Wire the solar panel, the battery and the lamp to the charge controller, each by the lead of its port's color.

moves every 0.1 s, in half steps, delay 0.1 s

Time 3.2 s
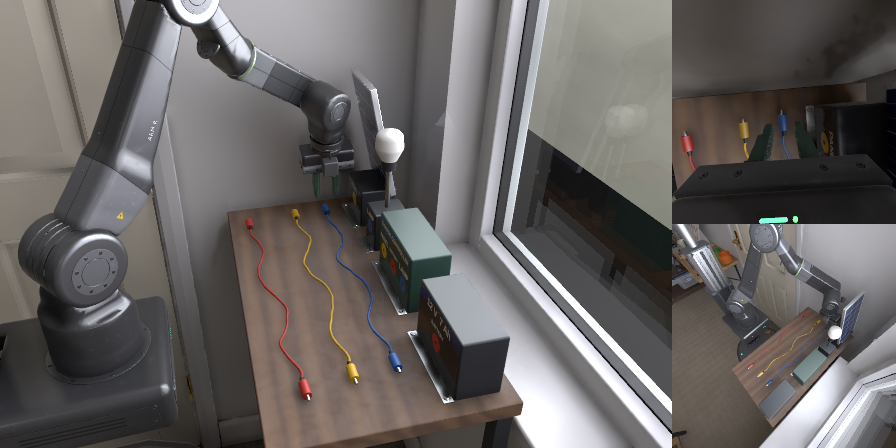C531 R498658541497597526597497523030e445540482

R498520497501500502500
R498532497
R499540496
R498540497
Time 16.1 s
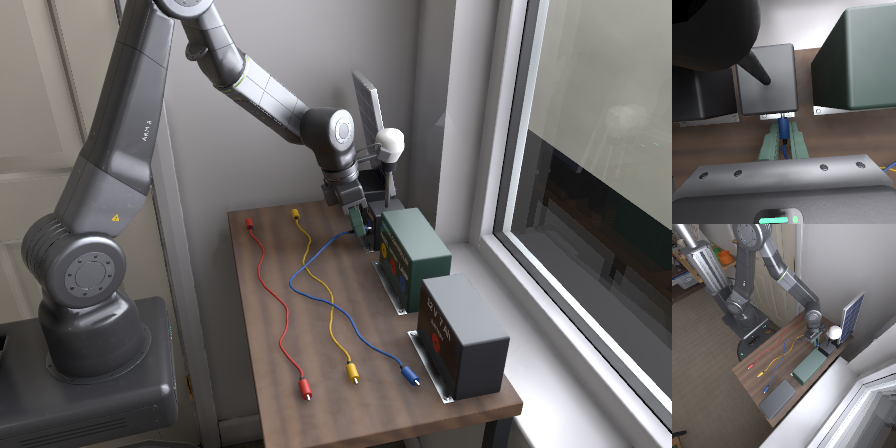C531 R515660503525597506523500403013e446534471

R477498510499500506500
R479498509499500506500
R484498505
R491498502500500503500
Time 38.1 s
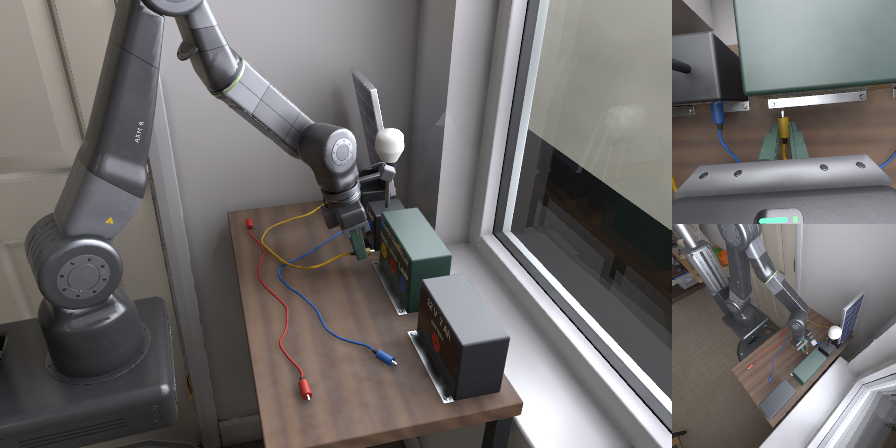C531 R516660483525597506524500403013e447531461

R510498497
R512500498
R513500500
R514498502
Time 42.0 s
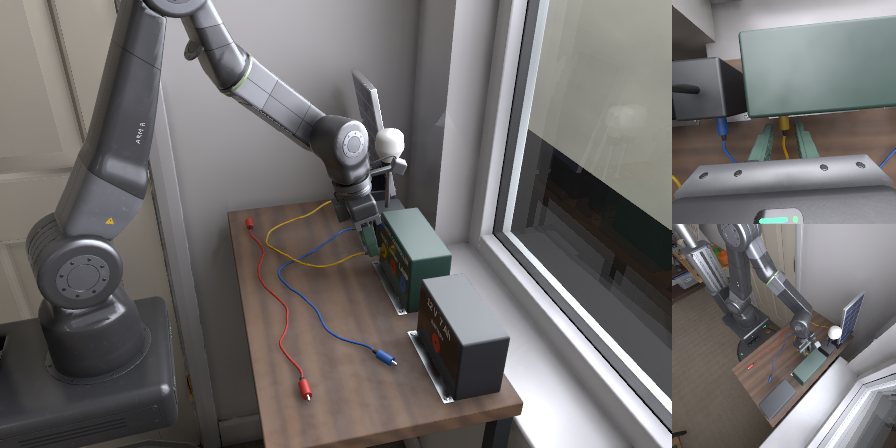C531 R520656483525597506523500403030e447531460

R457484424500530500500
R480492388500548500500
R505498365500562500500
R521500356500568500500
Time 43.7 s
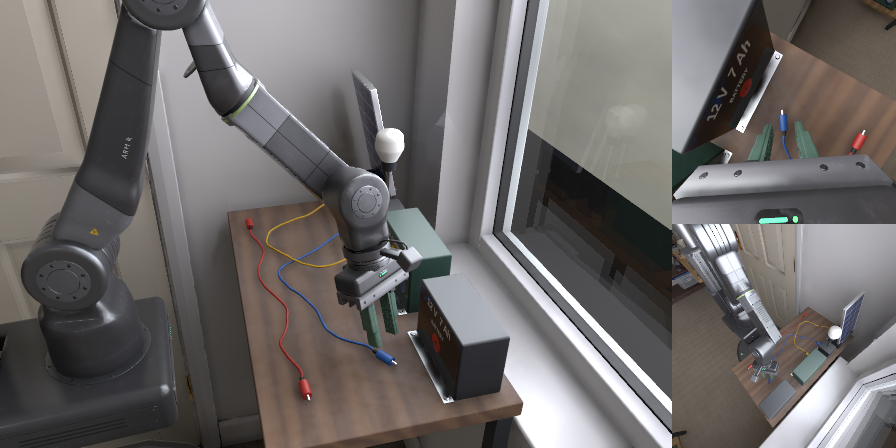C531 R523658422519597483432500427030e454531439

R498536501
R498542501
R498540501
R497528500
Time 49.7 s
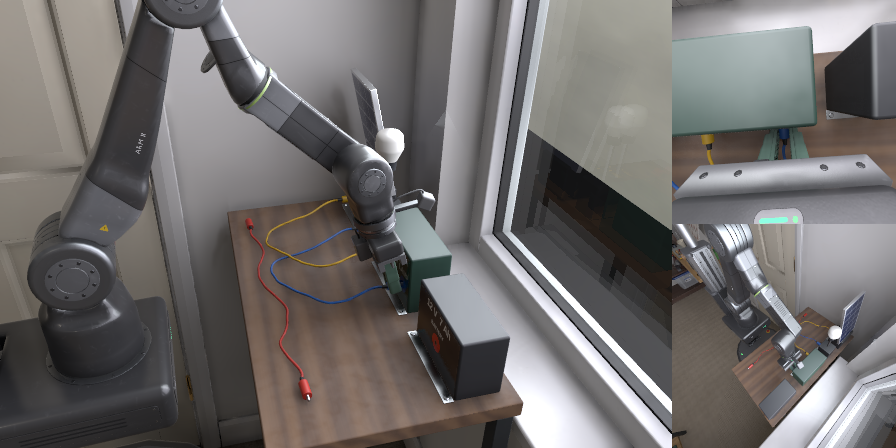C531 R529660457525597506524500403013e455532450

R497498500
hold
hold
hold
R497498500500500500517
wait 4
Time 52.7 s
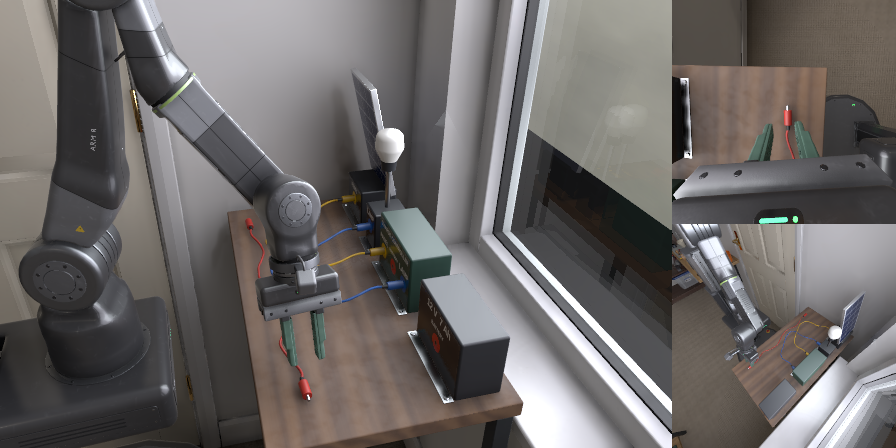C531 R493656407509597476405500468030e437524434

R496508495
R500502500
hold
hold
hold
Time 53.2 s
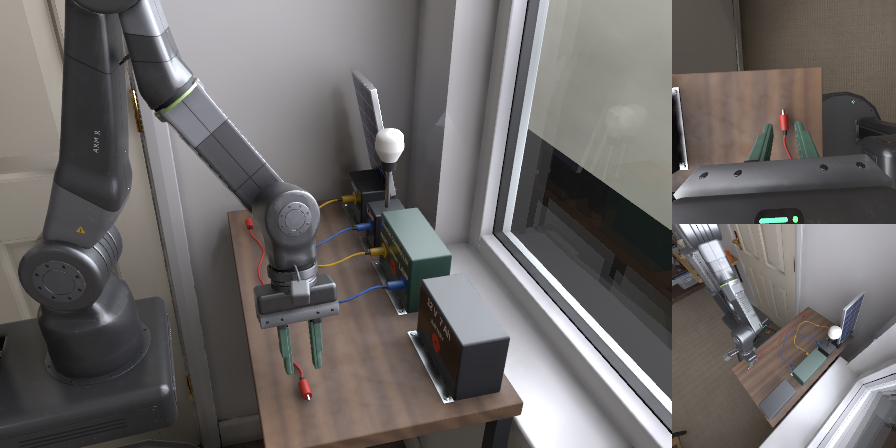C531 R492658406508597475404500472030e440524434

R498502501
R498510501
R500524500
R502536499
R500540497
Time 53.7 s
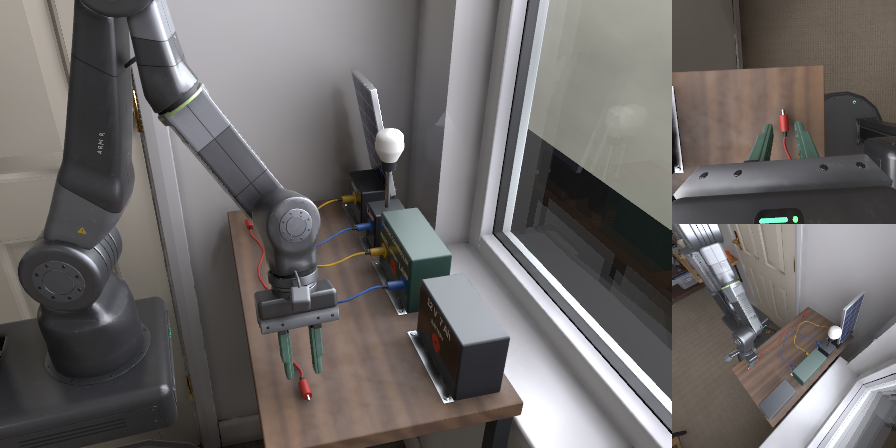C531 R493662406508597475404500472030e443525434

R499538498500498500500
R497528500
R500514500
R500504500
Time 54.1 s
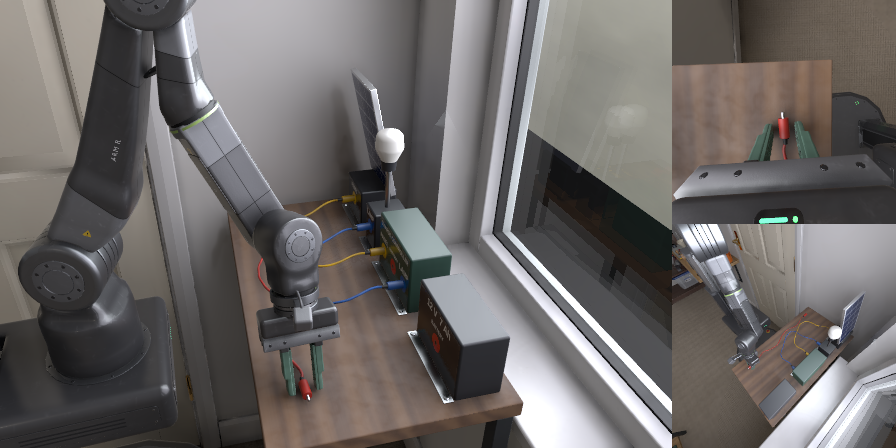C531 R493669406507597475404500471030e451529433

R498500501
hold
R498500501500500500470
hold
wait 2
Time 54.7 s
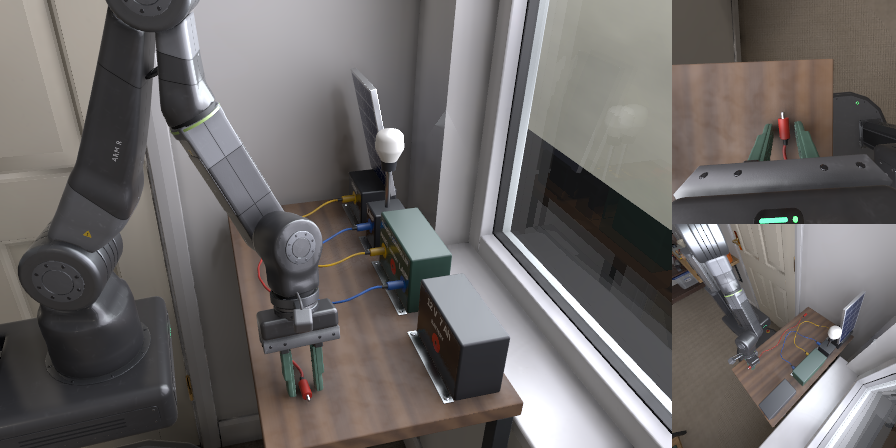C531 R493669406508597475404500471030e452530433

hold
hold
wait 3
R499490498
R500478500
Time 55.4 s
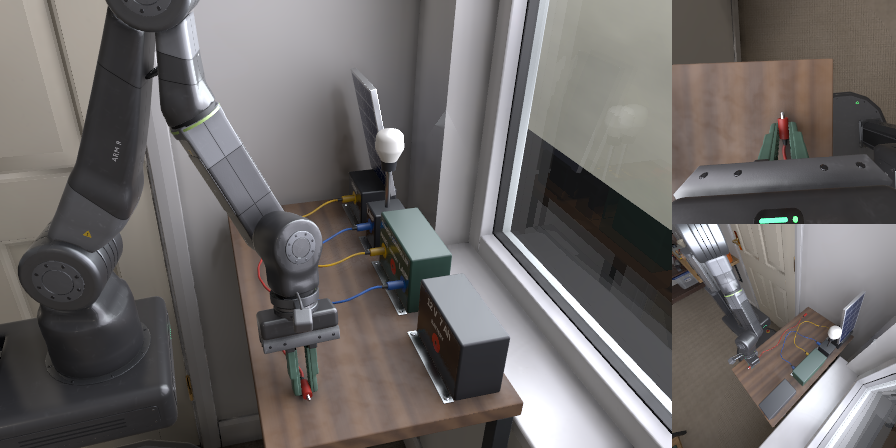C531 R493669406508597475404500471013e452530433

R504454502500496500500
R510436503500486500500
R522438505500468500500
R537454511500452500500
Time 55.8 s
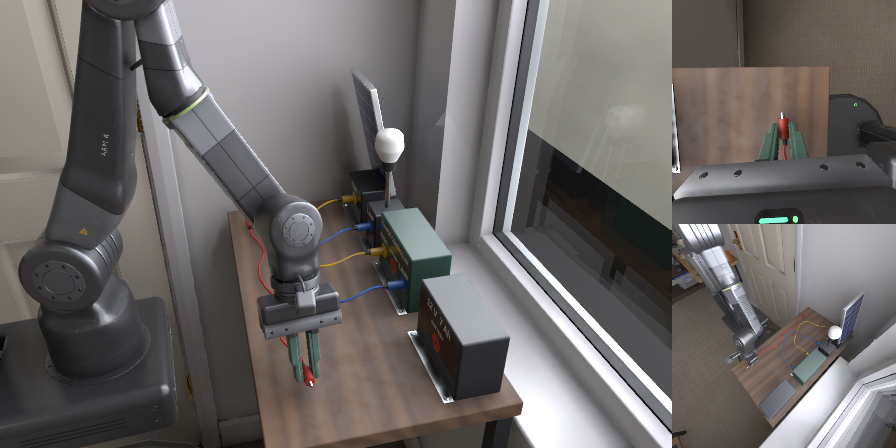C531 R494660406509597476406500466013e443525433

R547476514498440501500
R551492516500432500500
R554500516500430500500
R554500516500430500500
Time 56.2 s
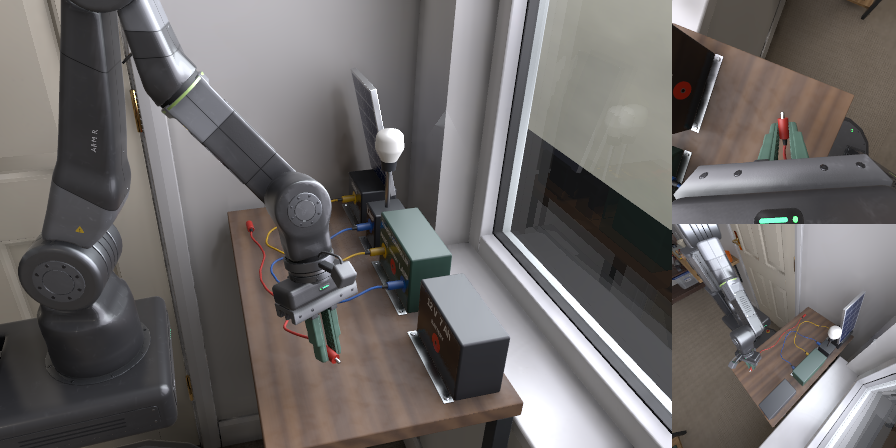C531 R503654409518597481428500431013e439524433

R552500517500428500500
R551500519500428500500
R551500519500430500500
R552502517500430500500
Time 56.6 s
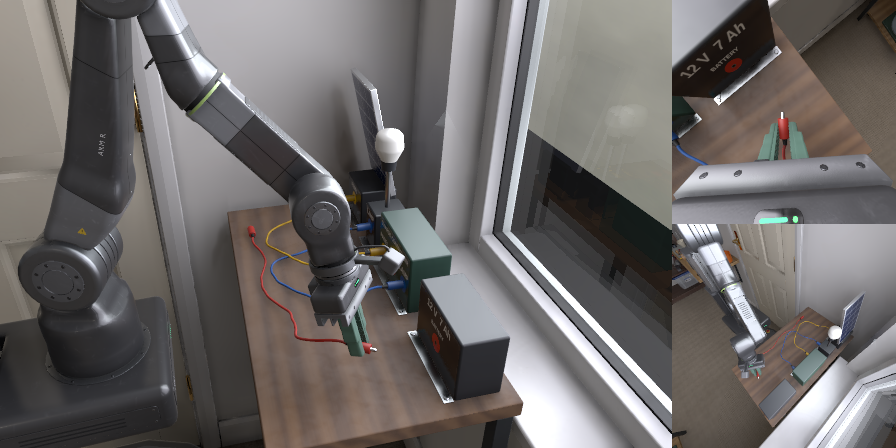C531 R515654413525597493472500404013e444526433

R553508519500438500500
R552514517500450500500
R544518514502468499500
R532518508500484497500
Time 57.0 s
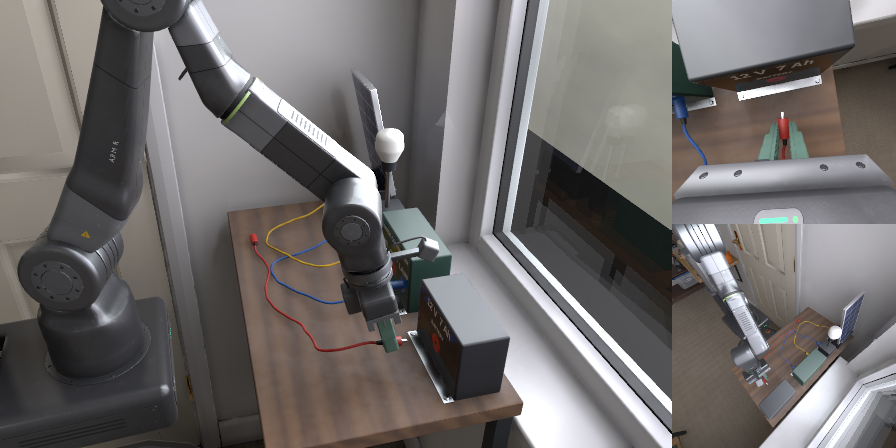C531 R526656417525597504517500401013e453530432

R518514506
R508508504
hold
hold
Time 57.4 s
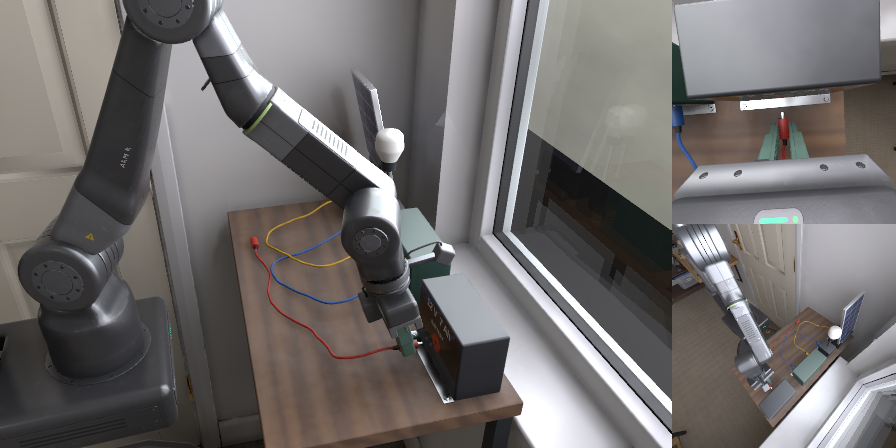C531 R531660418526596506524500403013e458533432

hold
hold
R503498500500500503500
R509498498
R512498498
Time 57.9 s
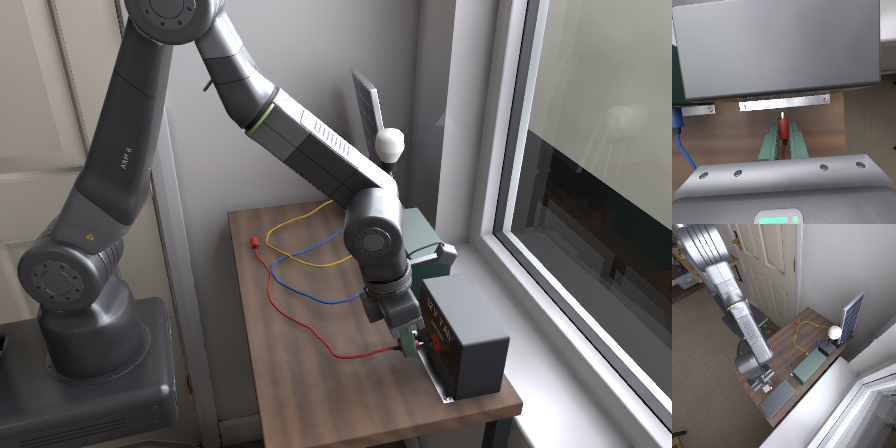C531 R532660418524597506524500403013e459533432

R513498500498500501500
R512498503
R514498504
R515498503
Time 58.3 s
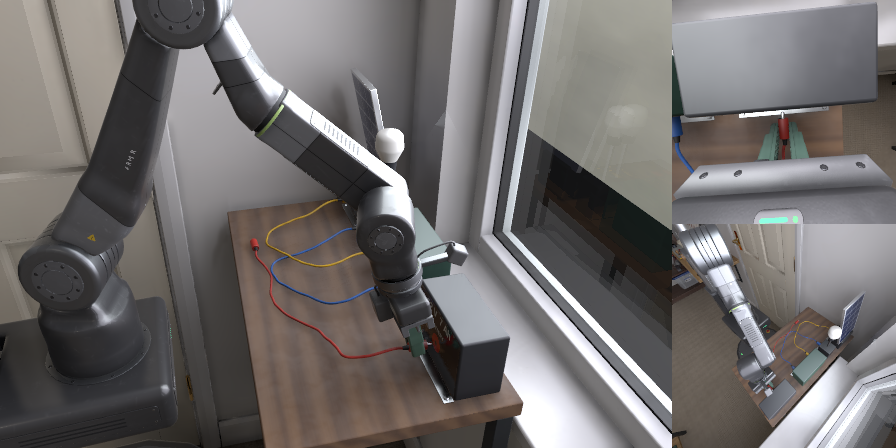C531 R535660418524597505524500403013e461534432

R515498503
R515498503
R518498504
R521498504
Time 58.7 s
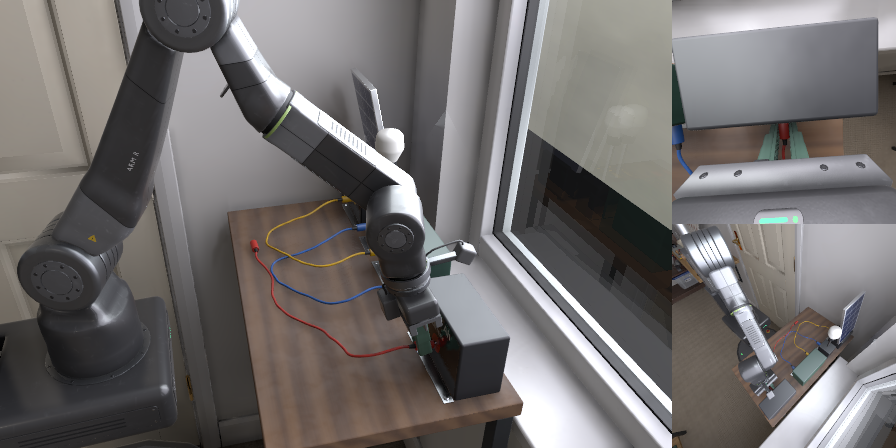C531 R537660419522597505524500403013e462535432

R522498505
R521498504
hold
R508498501
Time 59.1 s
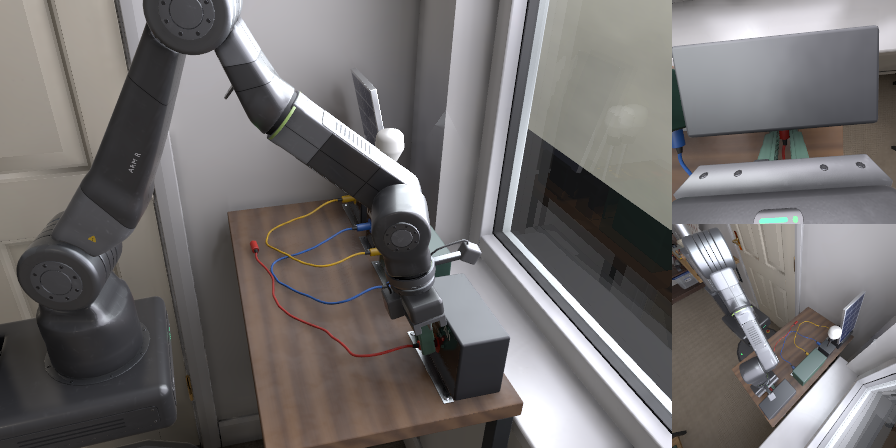C531 R539660419522597505524500403013e464536432

R500498500
R496498498
R493498498
hold
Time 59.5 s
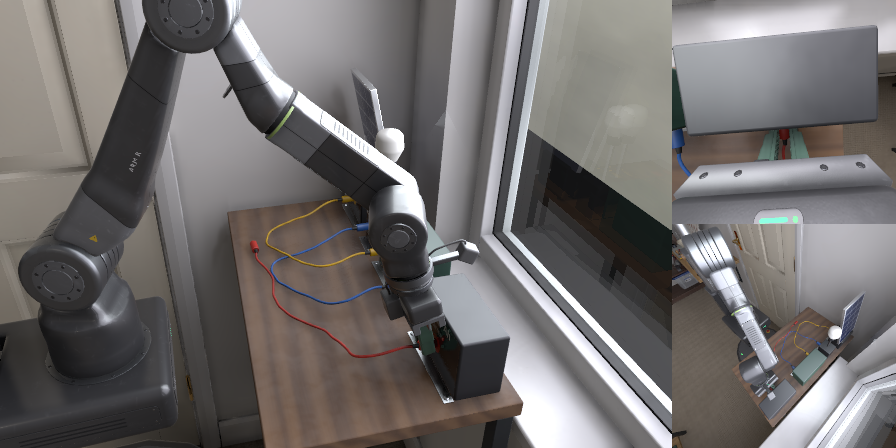C531 R539660419524597505524500403013e463535432

hold
R497498500
hold
hold
hold
R497498500
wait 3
R497498500500500500517
hold
hold
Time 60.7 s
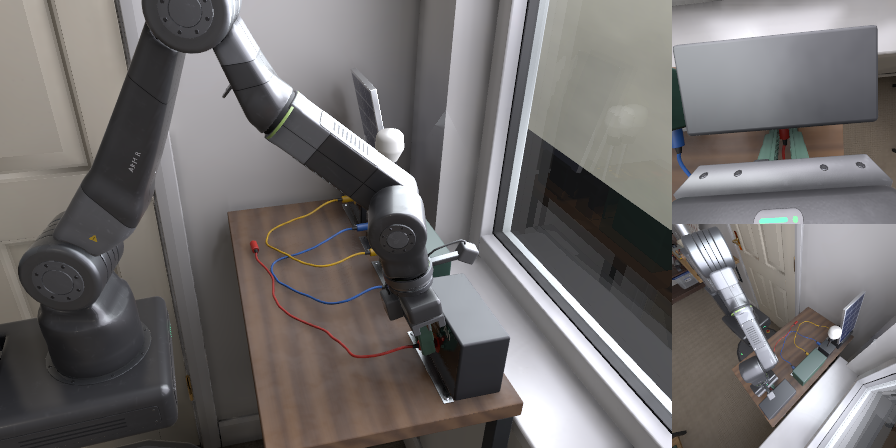C531 R539660419524597506524500403013e463535432

hold
hold
hold
hold
R496494501
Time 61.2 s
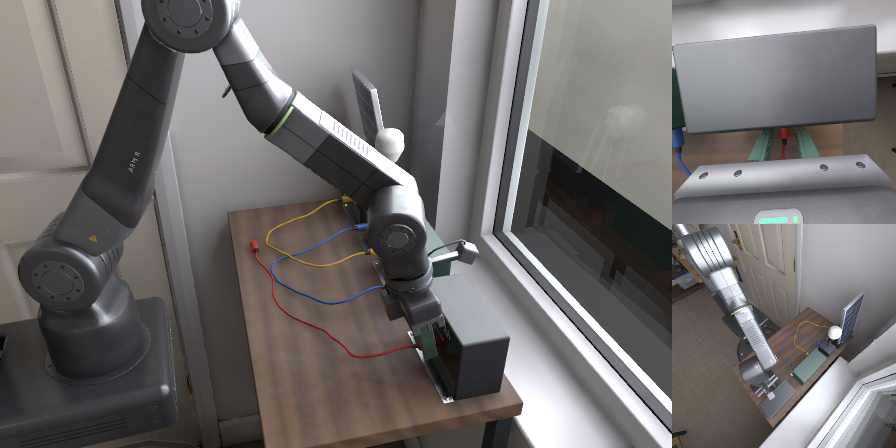C531 R539660419524597505524500403030e463535432

R492486499
R485476497
R473470498500498500500
R447472507500492500500
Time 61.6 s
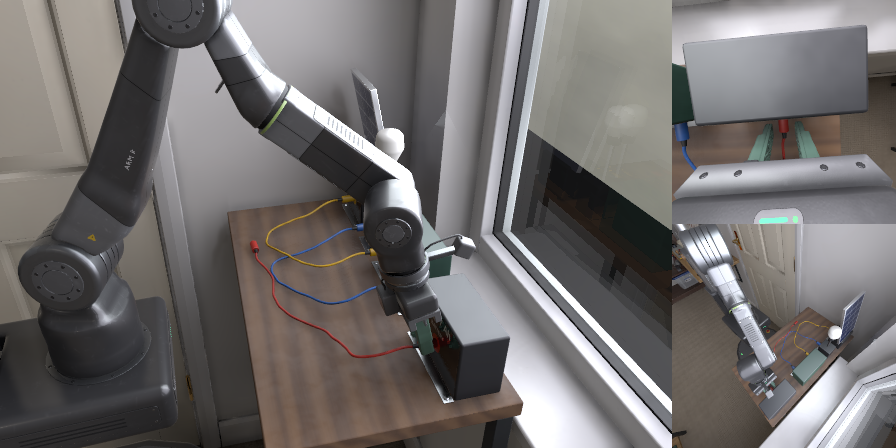C531 R537656419524597506524500403030e460534432

R421480522500482500500
R408490555500466500500
R408496583500454500500
R413500602500446500500
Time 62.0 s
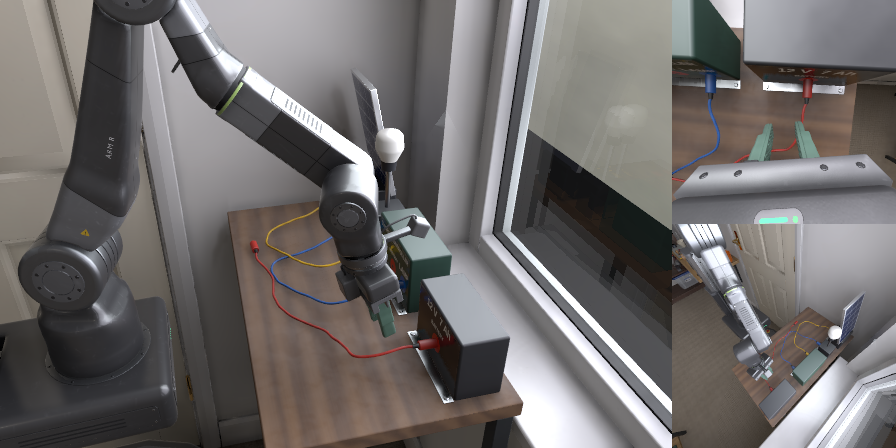C531 R518653429522597511545499411030e445526435

R419500610500442500500
R421498613501440502500
R421498613503440500500
R421500613503440500500
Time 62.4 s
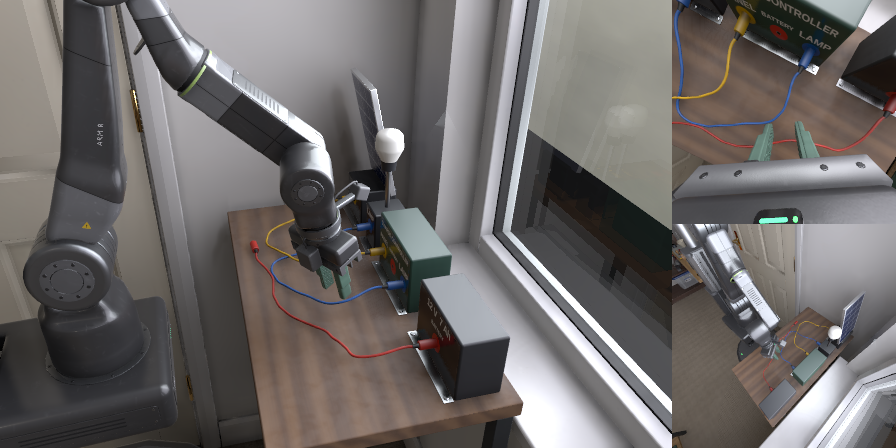C531 R502653449517597518575499434030e436523439

R420500612501440502500
R420498612501440502500
R420498612503440500500
R423500612503440500500
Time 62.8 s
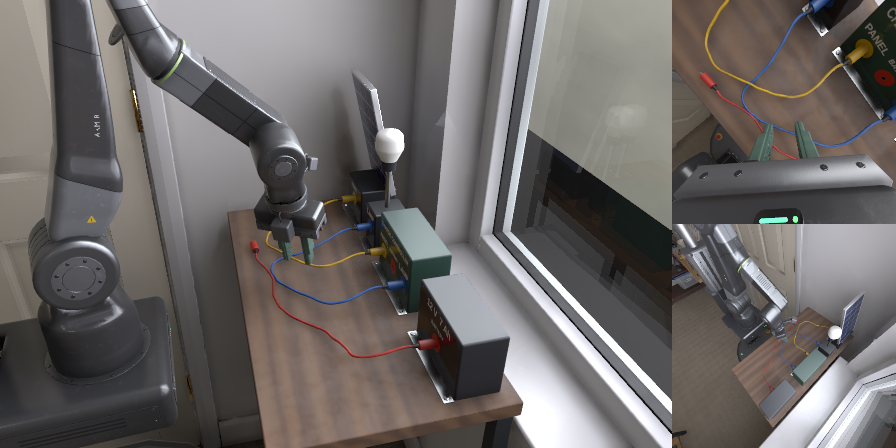C531 R485653473507597524596499473030e427522444

R422502611501440502500
R425508605501442502500
R434514593501450502500
R451518567501464502500
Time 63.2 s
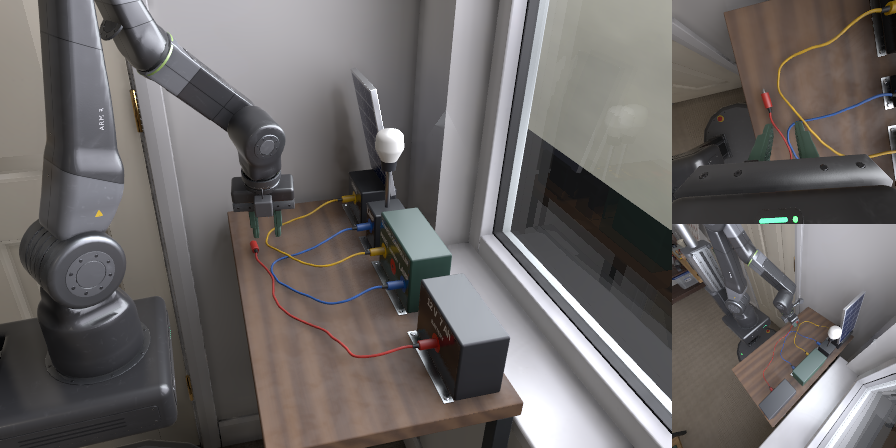C531 R469654495497597524599500515030e423522451

R471518541503478500500
R489514519503490500500
R497506505
R500502500
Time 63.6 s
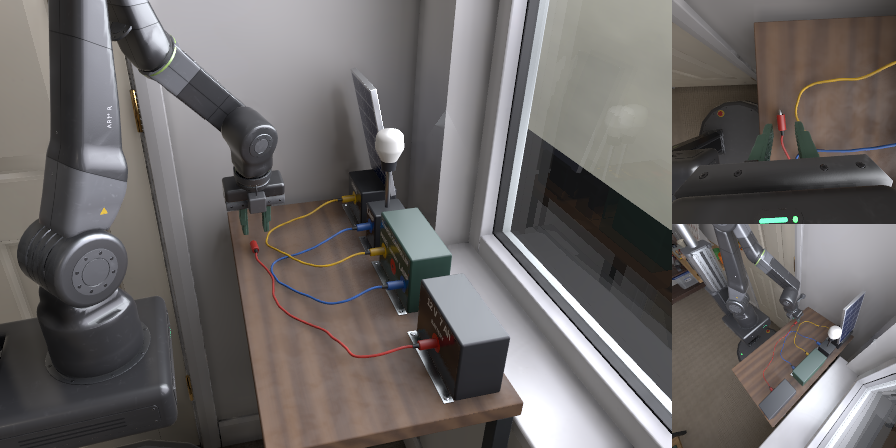C531 R463658503493597524596500529030e425524458

hold
hold
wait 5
R499502498500498500492
R498508497
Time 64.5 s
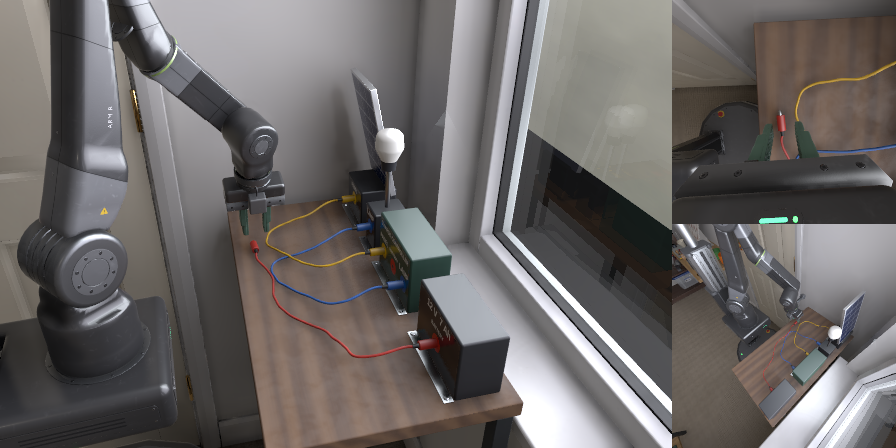C531 R463658503493597525596500529030e425524458

R495520497
R493532498500498500500
R494540499
R497540500
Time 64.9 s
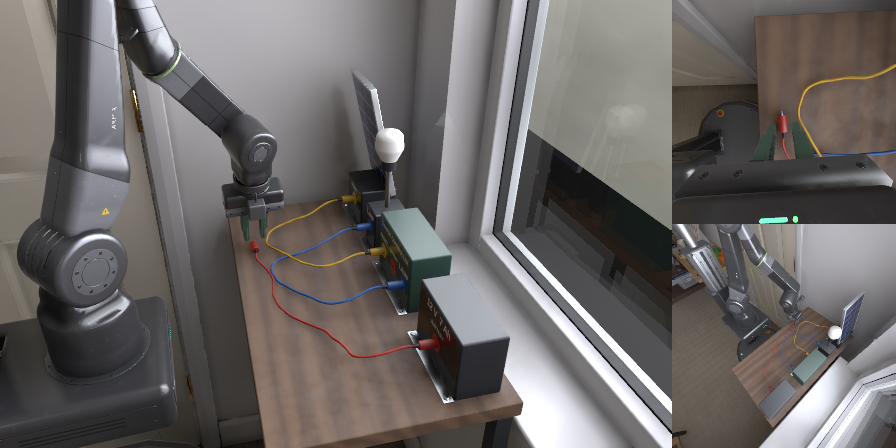C531 R462662502492597524595500530022e427525461

R499530498
R499516498
R500506497
hold
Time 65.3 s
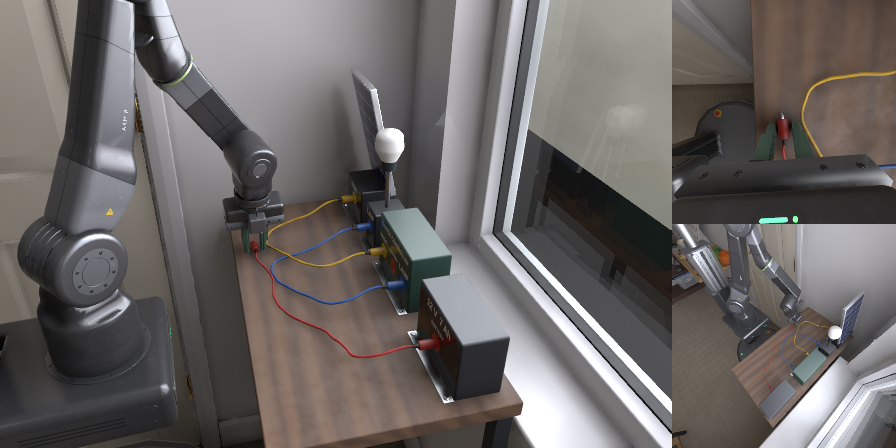C531 R462669502492597524595500530022e432528467

hold
R499498498500500500478
hold
hold
hold
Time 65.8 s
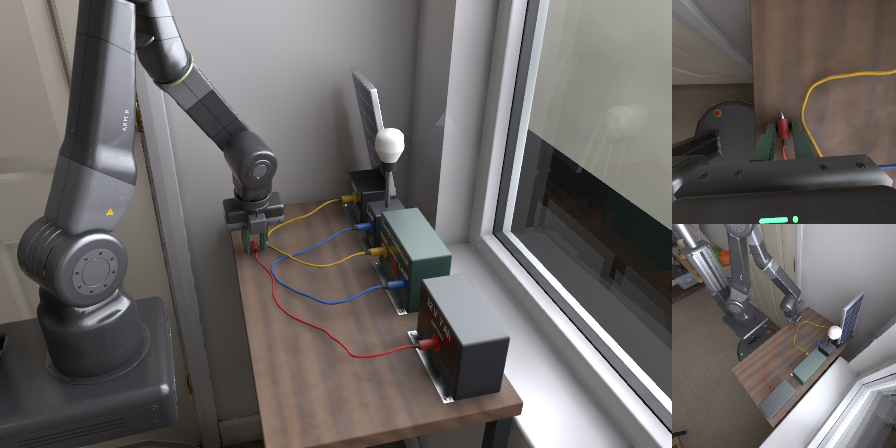C531 R462669502492597524595500530017e432528467

hold
hold
R500492500
R500480500
R503456495500504500500
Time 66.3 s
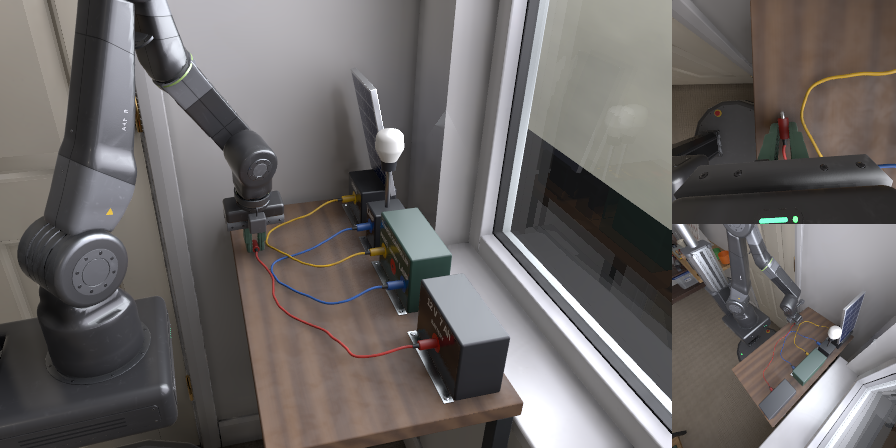C531 R462668502492597524595500530013e432528467

R511438491500510500500
R529440479500526500500
R546454468500544500500
R562474459500558500500
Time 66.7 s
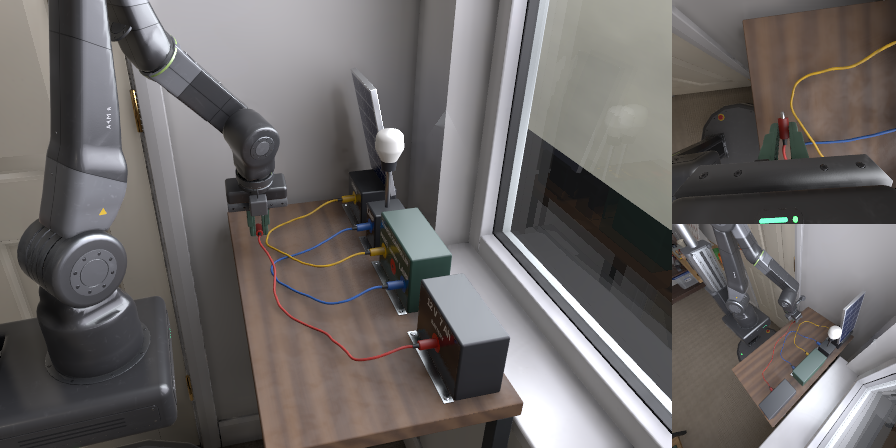C531 R466656499496597525599500517013e425523457

R570490452500564500500
R573498450500566500500
R571500448499566498500
R571500448499566498500
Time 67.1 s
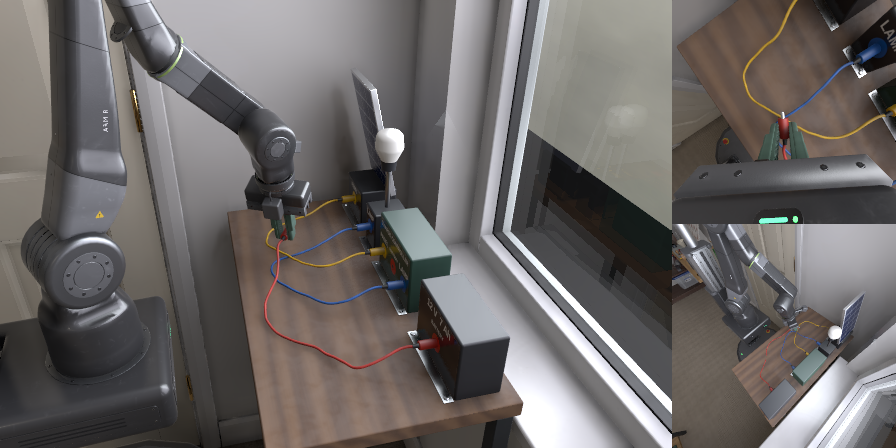C531 R483654488509597524593501464013e428523451

R570500450499568498500
R571500448499568498500
R571500448499566498500
R571502448500566500500
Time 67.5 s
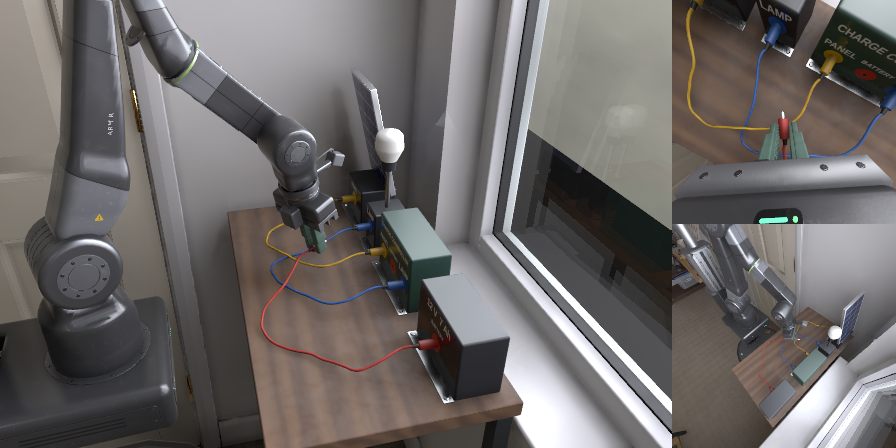C531 R499654478519597517565500424013e433524451

R571504451500564500500
R570510460499556498500
R563516470499544498500
R549520484500526500500
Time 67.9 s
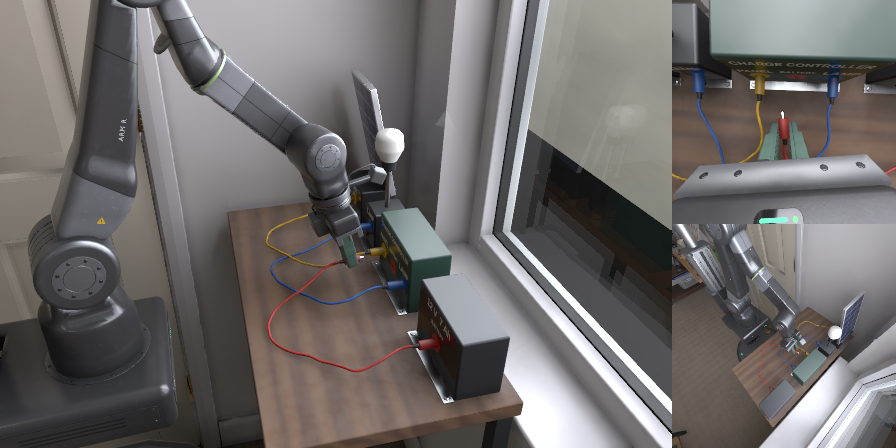C531 R512656470524597508532500405013e440527452

R533520497500512500500
R518514501
R508506501
hold
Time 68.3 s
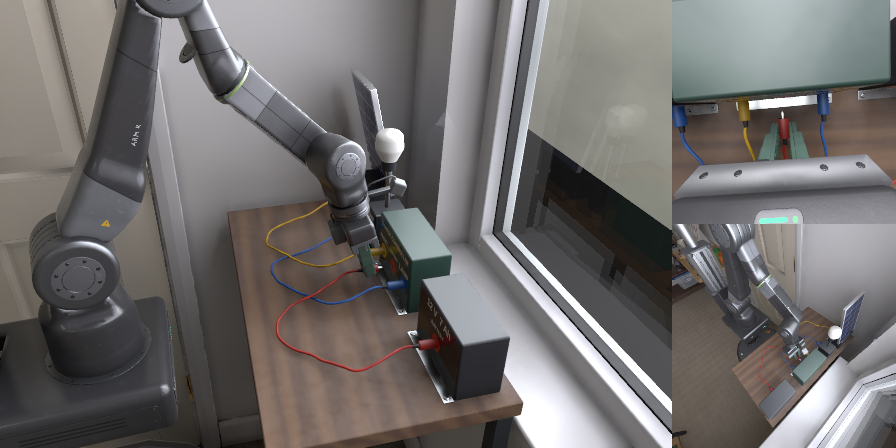C531 R519660469524597506523500403013e448530454

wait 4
R497498500
R496498501
hold
hold
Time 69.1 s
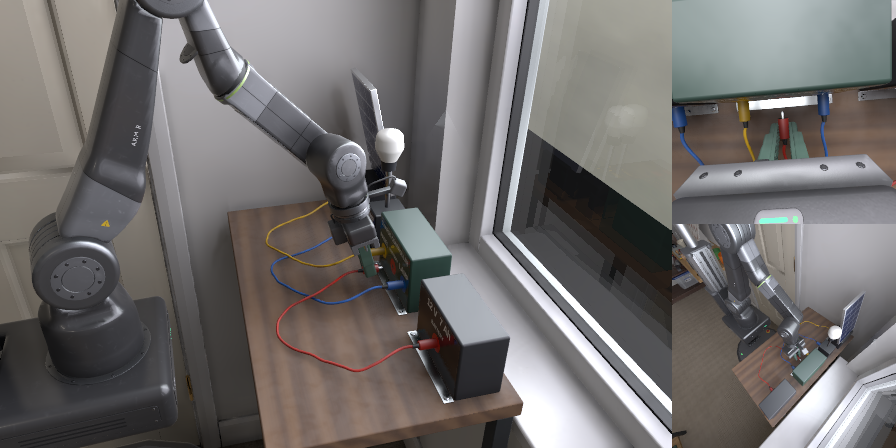C531 R519660469524597506523500403013e448530455

hold
R504498499
R510498500
R513500500
R513500500
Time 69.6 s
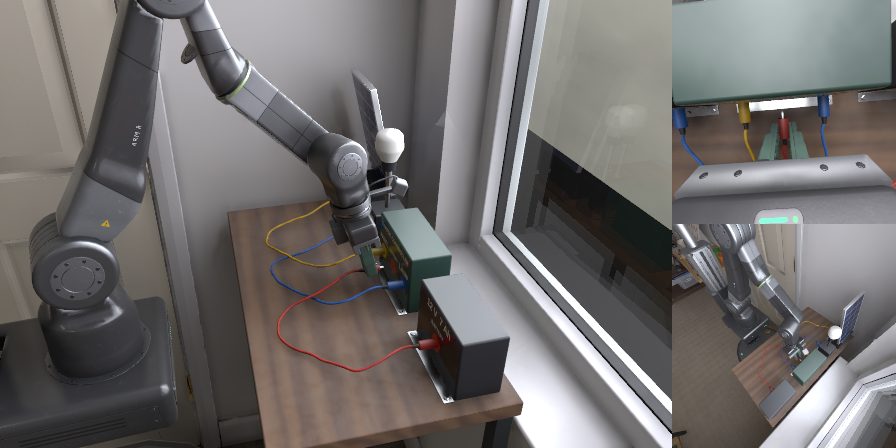C531 R520660469524597506523500403013e449531455

R514498502
R512498503
R515498503
R515498503
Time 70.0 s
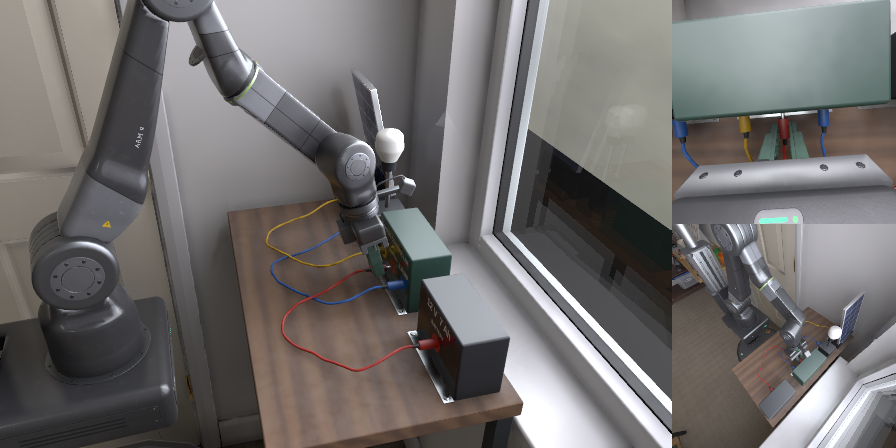C531 R523660470524597506523500403013e451532455

R517500505500500500500
R518500506
R519500505
R519500505
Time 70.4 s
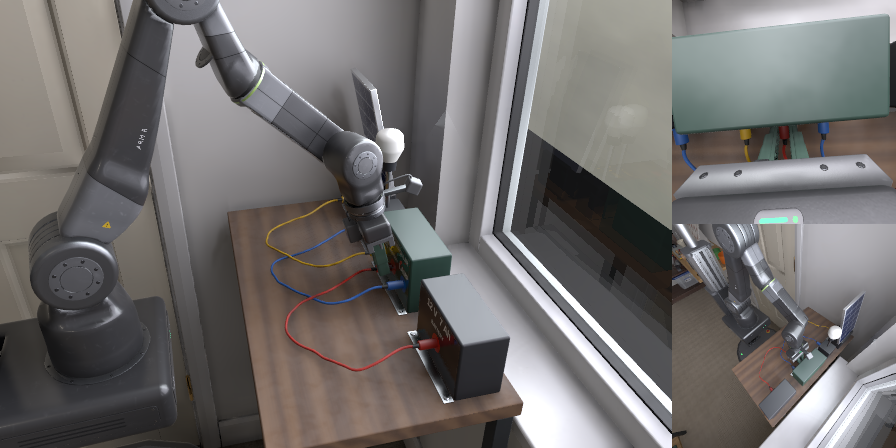C531 R526660470523597505523500403013e453533456

hold
R514500504
R508500504
R501500502
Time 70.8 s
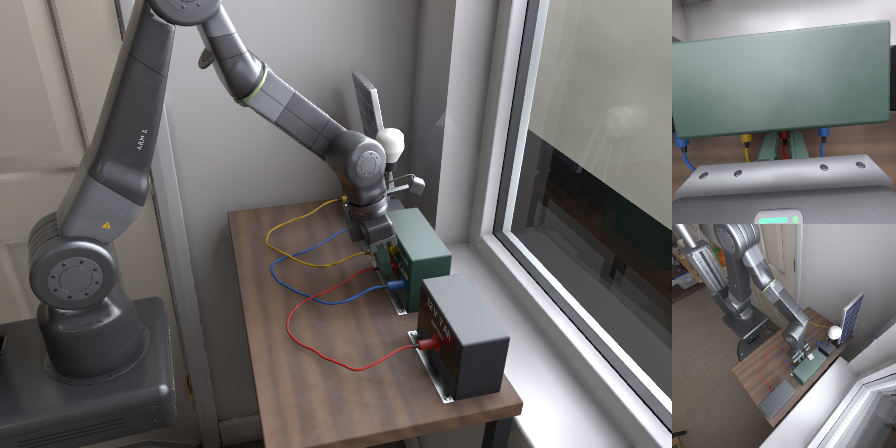C531 R526660470523597505523500403013e454533456

R497500500
R494500499
hold
hold
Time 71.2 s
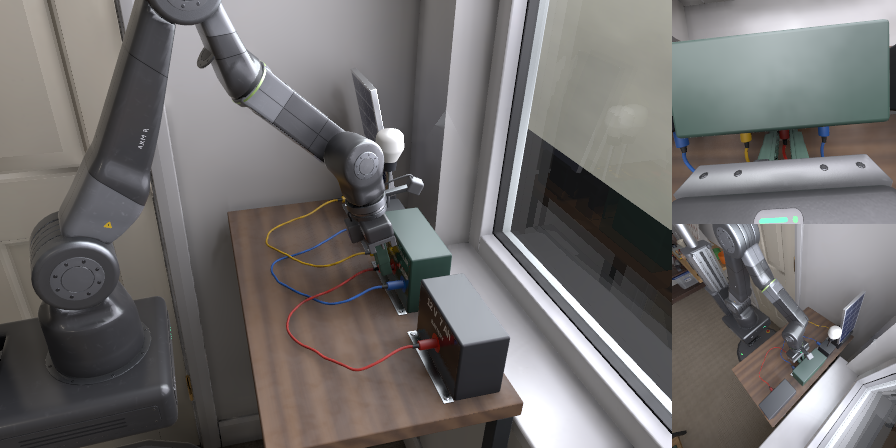C531 R526660470524597506523500403013e453533456

R494500499500500500517
hold
hold
hold
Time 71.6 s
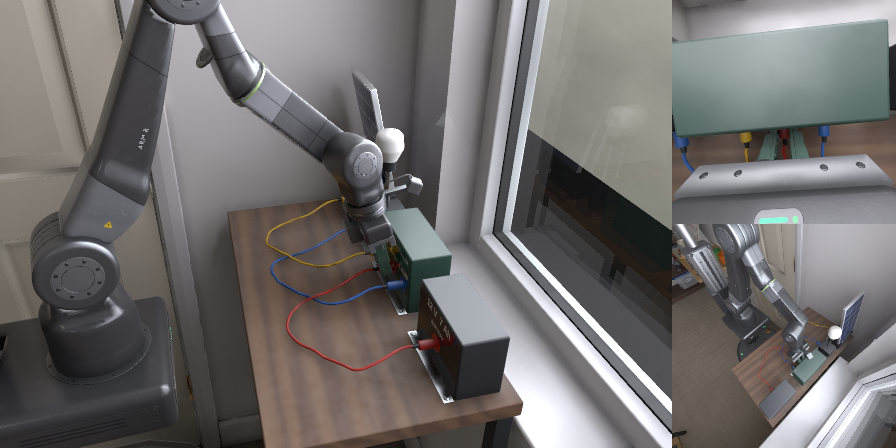C531 R526660470525597506523500403028e453533456

hold
hold
R497494500
R497486500
R496470498
